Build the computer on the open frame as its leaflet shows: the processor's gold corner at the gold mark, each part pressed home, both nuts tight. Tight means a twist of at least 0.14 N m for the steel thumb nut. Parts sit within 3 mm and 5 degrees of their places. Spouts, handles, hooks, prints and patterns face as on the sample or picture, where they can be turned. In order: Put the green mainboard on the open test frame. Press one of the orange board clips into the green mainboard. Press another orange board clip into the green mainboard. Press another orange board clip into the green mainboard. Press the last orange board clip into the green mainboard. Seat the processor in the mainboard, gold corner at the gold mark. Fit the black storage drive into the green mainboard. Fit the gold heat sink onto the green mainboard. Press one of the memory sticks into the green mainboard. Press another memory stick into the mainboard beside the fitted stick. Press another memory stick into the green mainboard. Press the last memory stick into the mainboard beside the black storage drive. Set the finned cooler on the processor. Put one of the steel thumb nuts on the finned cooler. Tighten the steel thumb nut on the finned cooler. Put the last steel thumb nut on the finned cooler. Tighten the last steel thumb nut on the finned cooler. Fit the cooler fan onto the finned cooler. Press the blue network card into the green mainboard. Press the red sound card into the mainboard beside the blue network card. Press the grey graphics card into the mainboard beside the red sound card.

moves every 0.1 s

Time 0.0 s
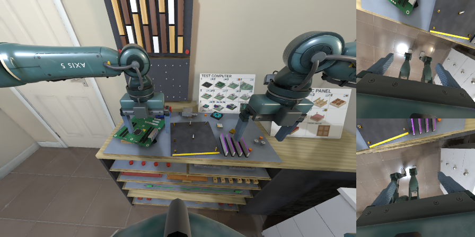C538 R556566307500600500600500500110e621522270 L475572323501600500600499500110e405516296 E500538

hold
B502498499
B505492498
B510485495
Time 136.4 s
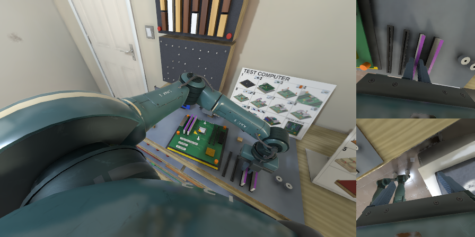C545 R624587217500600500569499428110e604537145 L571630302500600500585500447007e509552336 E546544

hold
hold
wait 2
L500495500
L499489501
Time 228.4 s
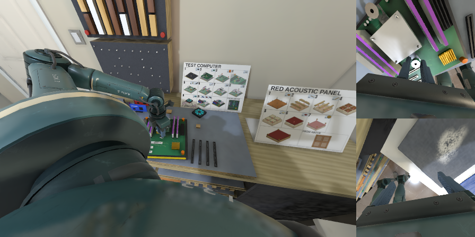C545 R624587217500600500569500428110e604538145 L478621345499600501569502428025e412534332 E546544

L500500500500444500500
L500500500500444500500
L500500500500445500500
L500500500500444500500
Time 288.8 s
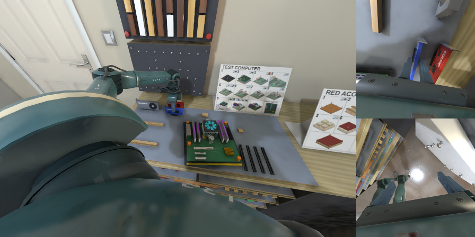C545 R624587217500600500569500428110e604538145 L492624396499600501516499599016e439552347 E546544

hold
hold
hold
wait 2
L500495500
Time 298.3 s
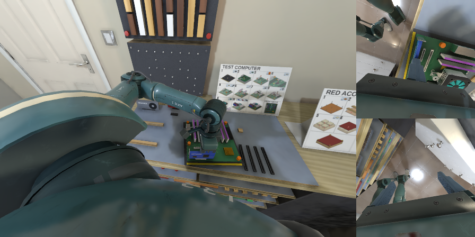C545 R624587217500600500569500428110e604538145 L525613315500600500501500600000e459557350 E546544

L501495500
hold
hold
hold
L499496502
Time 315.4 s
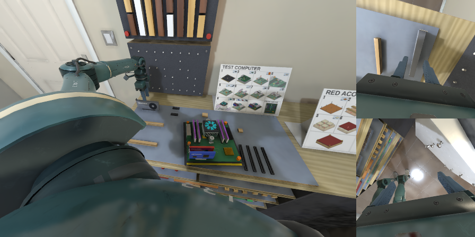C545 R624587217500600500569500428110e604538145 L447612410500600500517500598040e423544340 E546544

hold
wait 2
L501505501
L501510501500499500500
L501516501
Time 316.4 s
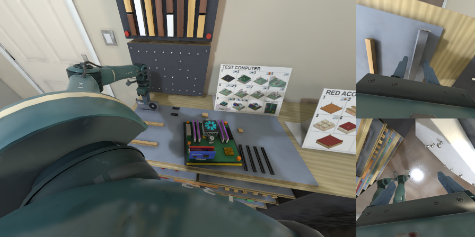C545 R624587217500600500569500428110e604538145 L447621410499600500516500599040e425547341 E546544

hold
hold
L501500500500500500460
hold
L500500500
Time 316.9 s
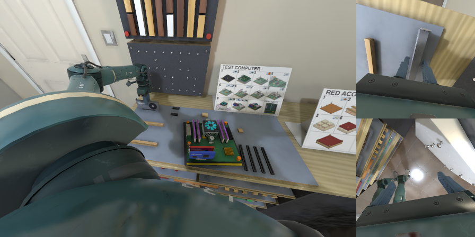C545 R624587217500600500569500428110e604538145 L447621410500600500516500599028e425547341 E546544

hold
hold
hold
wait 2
L500494500
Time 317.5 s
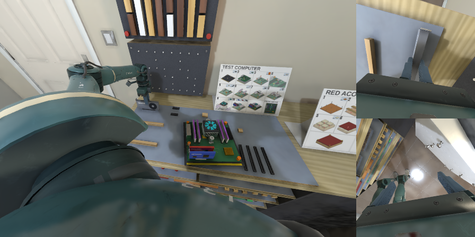C545 R624587217500600500569500428110e604538145 L447621410499600500516500599017e425547341 E546544

L500488500
L504478496
L509472491500499500500
L518476481
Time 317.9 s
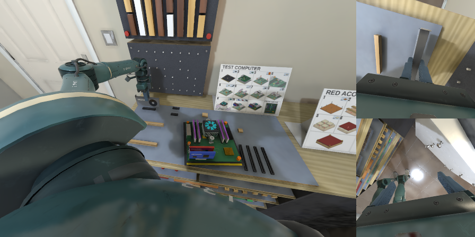C545 R624587217500600500569499428110e604538145 L450612407500600501515499599017e422544340 E546544

L528484472500499500500
L534488466500498500500
L537490464
L538491462499498500500
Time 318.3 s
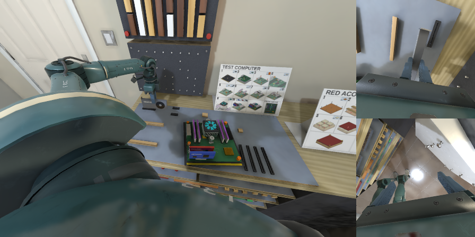C545 R624587217500600500569499428110e604538145 L465607393499600501513499599017e417542337 E546544

L538491462499498500500
L537491463500498500500
L538491463500498499500
L538491462
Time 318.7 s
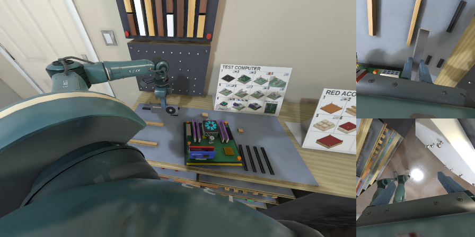C545 R624587217500600500569499428110e604538145 L482604376500600501510499599017e418542337 E546544

L537491463499498500500
L537491463
L538491463500498500500
L537491463e522502513
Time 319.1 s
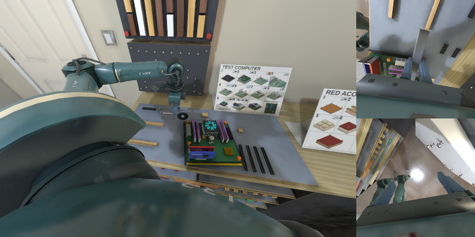C545 R624587217500600500569499428110e604538145 L498600360500600501507499600017e425544341 E546544

L538491462500498499500e527501514
L537491463e531502514
L537491463499498500500e534505514
L538491463499498500500e540502514
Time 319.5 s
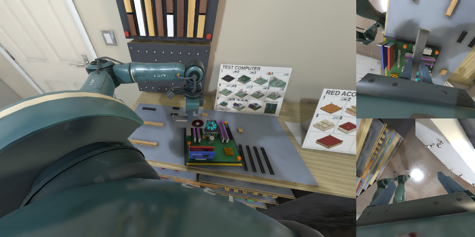C545 R624587217500600500569499428110e604538145 L515596344500600500505500600017e438545347 E546544

L537492464500498500500e541502512
L533493467
L529498470500499499500
L521511479
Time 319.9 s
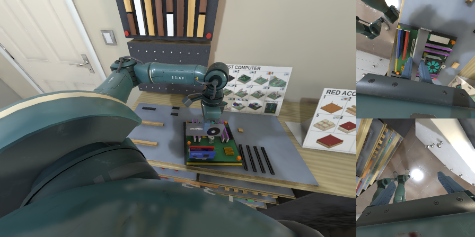C545 R624587217500600500569499428110e604538145 L528595330501600501503499600017e456546351 E546544

L513523488500499500500
L505531495
L501533499
L500525500
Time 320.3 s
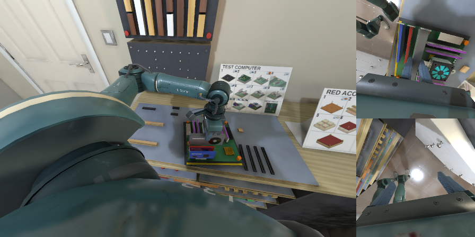C545 R624587217500600500569499428110e604538145 L530608328500600501502499600017e460551351 E546544

L500516500
L500507500
hold
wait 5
L500504500
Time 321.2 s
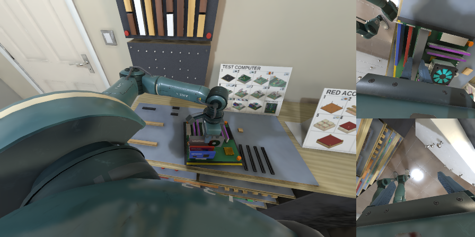C545 R624587217500600500569500428110e604538145 L530611328500600501502499600017e460553351 E546544

L500509500
L500512499
L499512499499500500500
L499511500
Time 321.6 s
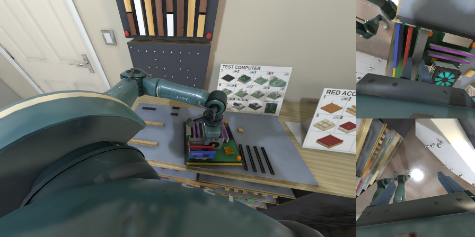C545 R624587217500600500569500428110e604538145 L531614328501600501502499600017e460555350 E546544

L499514499
L499514499
L499514499
L499513499499500502500
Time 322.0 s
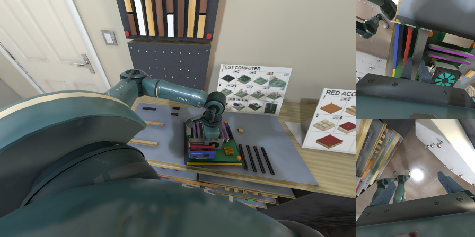C545 R624587217501600500569500428110e605538145 L531615329501600501502499600017e459555351 E546544

hold
hold
hold
L500505500
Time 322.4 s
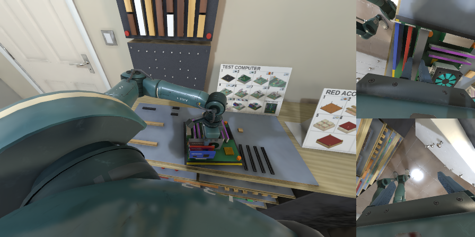C545 R624587217500600500569500428110e605538145 L531616328501600501502499600017e460555350 E546544

L500500500499500500510
L500499500500500500506
L500499500500500500500
hold
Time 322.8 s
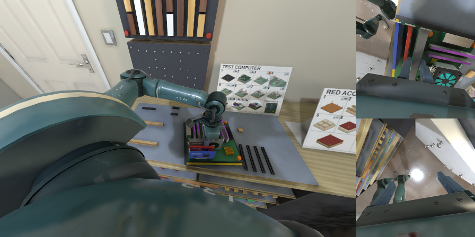C545 R624587217500600500569500428110e604538145 L530615328501600501502499600023e459555350 E546544

hold
hold
L500497500
L500494500
L500489500
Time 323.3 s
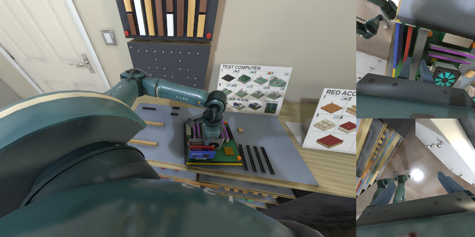C545 R624587217500600500569500428110e604538145 L530614328501600501502499600023e459555350 E546544

L500487500
L500489500
L500493501500499501500
hold
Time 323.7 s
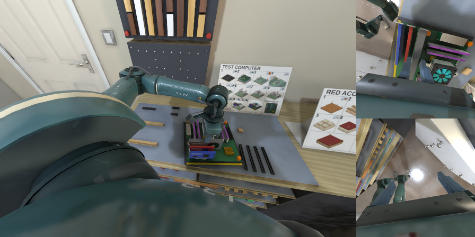C545 R624587217500600500569500428110e604538145 L530610328500600501501499600023e460553351 E546544

hold
hold
L499500499500500500477
hold
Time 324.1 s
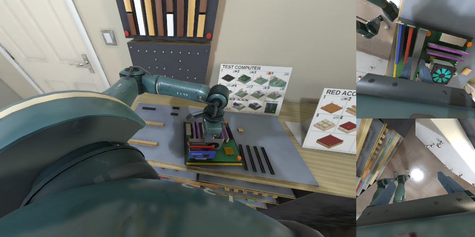C545 R624587217500600500569500428110e604538145 L530609328500600501501499600015e460553351 E546544

L500500500
hold
hold
hold
L500502500
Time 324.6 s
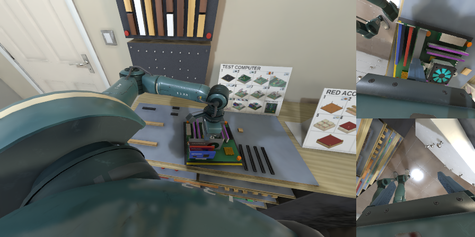C545 R624587217500600500569500428110e604538145 L530609328500600501501499600000e460553351 E546544

L500505500
L499508500
L499509500
L499509500
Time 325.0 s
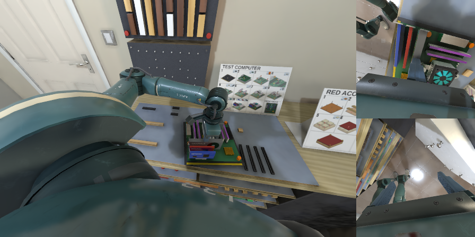C545 R624587217500600500569500428110e604538145 L530612328500600501501499600000e459554350 E546544

L499510499
L499511499
L499511499499500501500
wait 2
L499514499
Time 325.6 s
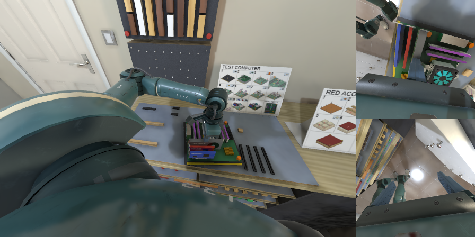C545 R624587217500600500569500428110e605538145 L530612329500600501501499600000e460554351 E546544

L499516499
L498519499
L498521499
hold
L498522498498500502500
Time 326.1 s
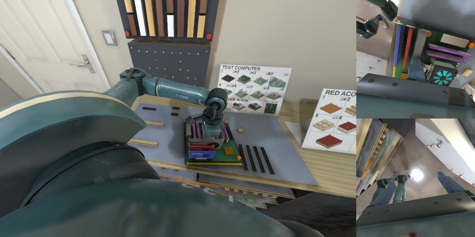C545 R624587217501600500569500428110e605538145 L530612329500600501501499600000e460555351 E546544

hold
hold
hold
L498518499
L499514499499500501500e501502499
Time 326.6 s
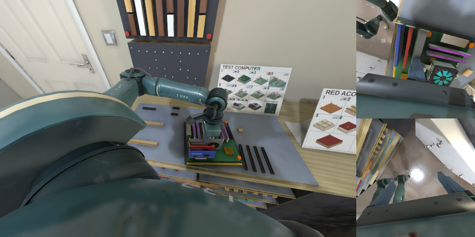C545 R624587217501600500569500428110e605538145 L530612329500600501501499600000e460555351 E546544

L499506499e500498500
L500499500499500500500
L501494500
L501491500
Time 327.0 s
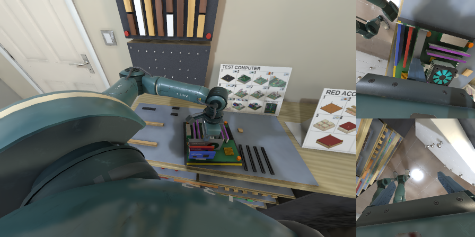C545 R624587217500600500569499428110e604538145 L530611328500600500501500600000e459554350 E546544

hold
hold
hold
L497497502500500500540
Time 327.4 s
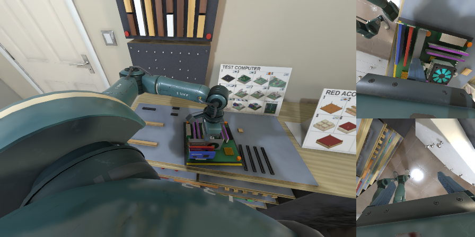C545 R624587217500600500569500428110e604538145 L530610328500600500501500600000e460553351 E546544

L493494505
L487488510
L481483514
L475477518
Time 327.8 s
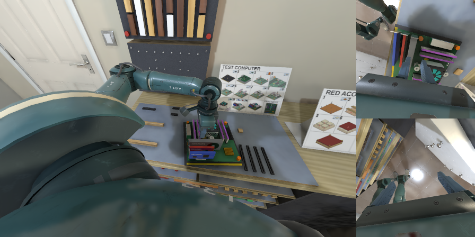C545 R624587217500600500569500428110e604538145 L524604333500600500501500600032e453550350 E546544

L472474521
L474475520
L478480516500500500500
L485486511
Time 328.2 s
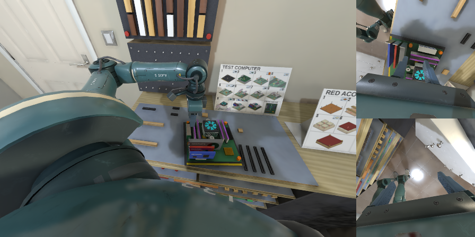C545 R624587217500600500569500428110e604538145 L513594341500600500501500600040e440545348 E546544

L491491506
L496496503
hold
hold
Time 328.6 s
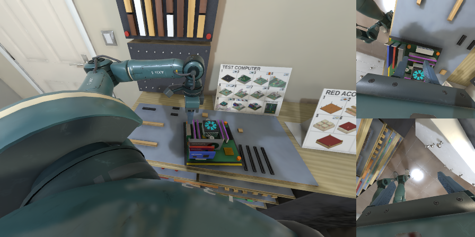C545 R624587217500600500569500428110e604538145 L511592342500600500501500600040e438544347 E546544

hold
hold
hold
hold
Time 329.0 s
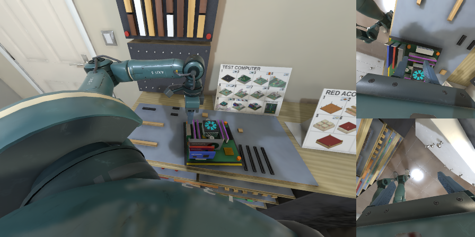C545 R624587217500600500569500428110e604538145 L511592342500600500501500600040e438544347 E546544

hold
hold
hold
hold
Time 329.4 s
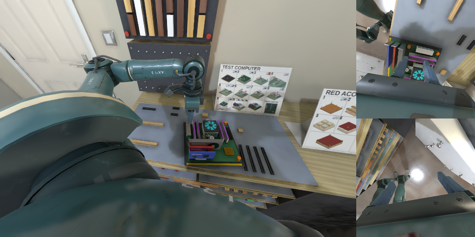C545 R624587217500600500569500428110e604538145 L511592342500600500501500600040e438544347 E546544

done
